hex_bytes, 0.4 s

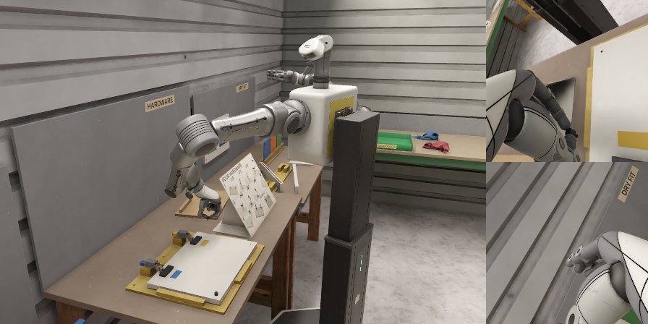R 161 188 2131, -97 -11 -23, -23 4 97, 104, tips 9 -10 133, 25 112 135, 7 113 135, -11 113 131. L -143 688 1403, -18 96 20, -95 -11 -30, 0, tips 18 -39 122, 19 -64 124, 7 -47 74, -11 -45 66. Base. Camera 809, 0 31 95, 100 0 0

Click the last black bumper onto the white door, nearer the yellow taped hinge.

800800800800800800000800800800800800800800800800800800800B614B38058C07C88A6FFF800800800800800800800800800800800800800800800
